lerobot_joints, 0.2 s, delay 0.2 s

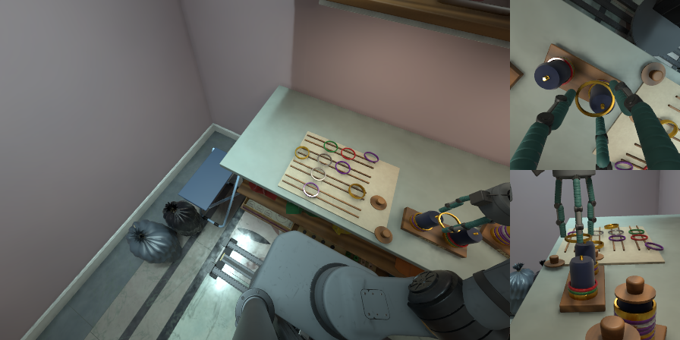R joints 63 -39 31 104 -15 52 -108, 464 -297 142, 0 -2 -100, -94 33 0, 67. Torso joints 773. Base. Camera -2 201 790, 43 24 -87, 49 -87 0
{"j1.pos": 63.5, "j2.pos": -39.0, "j3.pos": 31.2, "j4.pos": 104.3, "j5.pos": -14.8, "j6.pos": 51.6, "j7.pos": -108.1, "grip.pos": 52, "t1.pos": 773.3, "forward.pos": 0.0, "left.pos": 0.0, "turn_left.pos": 0.0}

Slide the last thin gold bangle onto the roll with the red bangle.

{"j1.pos": 63.0, "j2.pos": -28.2, "j3.pos": 41.1, "j4.pos": 85.3, "j5.pos": -17.5, "j6.pos": 63.2, "j7.pos": -121.2, "grip.pos": 50, "t1.pos": 773.3, "forward.pos": 0.0, "left.pos": -0.1, "turn_left.pos": 0.0}
